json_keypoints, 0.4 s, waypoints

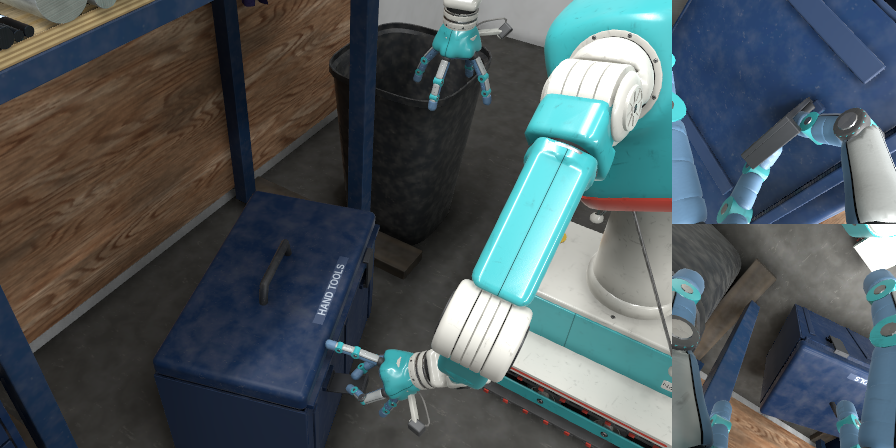R 418 14 536, 0 0 -100, 0 100 0, 126, tips 0 -73 123, 72 0 123, 0 72 123, -72 0 123. L 325 467 208, 79 26 -56, -30 95 1, 13, tips 0 15 121, 89 0 115, 0 -11 120, -93 0 111. Camera -49 1055 1188, 43 -61 -66, -82 -57 0
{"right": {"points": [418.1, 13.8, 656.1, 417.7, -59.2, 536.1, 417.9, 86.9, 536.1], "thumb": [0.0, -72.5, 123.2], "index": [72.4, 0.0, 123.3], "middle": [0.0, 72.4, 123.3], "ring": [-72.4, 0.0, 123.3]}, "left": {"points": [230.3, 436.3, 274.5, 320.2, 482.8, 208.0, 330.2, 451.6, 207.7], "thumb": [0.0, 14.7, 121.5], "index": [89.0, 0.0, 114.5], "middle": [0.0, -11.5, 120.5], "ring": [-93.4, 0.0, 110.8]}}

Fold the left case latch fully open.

{"right": {"points": [419.1, 13.9, 655.6, 418.8, -59.2, 535.6, 418.9, 86.9, 535.5]}, "left": {"points": [232.7, 428.3, 303.4, 315.2, 494.7, 235.4, 338.3, 422.1, 235.2], "thumb": [0.0, 38.0, 123.3], "index": [94.8, 0.0, 110.1], "middle": [0.0, -38.4, 123.2], "ring": [-96.5, 0.0, 108.4]}}
